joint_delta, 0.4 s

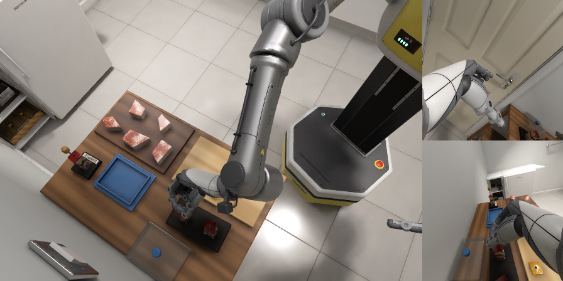R joints 102 17 -113 43 -110 71 -22, 874 -85 150, 71 6 -70, 7 -100 0, 0, tips 19 45 121, 20 54 122, 7 48 68, -11 46 60. L joints 18 17 -4 144 -3 -91 98, 581 283 240, 78 -51 -37, -55 -84 2, 104, tips 9 10 133, 25 -112 135, 7 -113 135, -11 -113 131. Torso joints 705. Camera 862 91 834, -22 -35 -91, -79 61 -5

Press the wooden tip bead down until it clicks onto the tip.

R509506500513504508497500t499493500i500509500m500499506r500499505 L501501501503501497500500
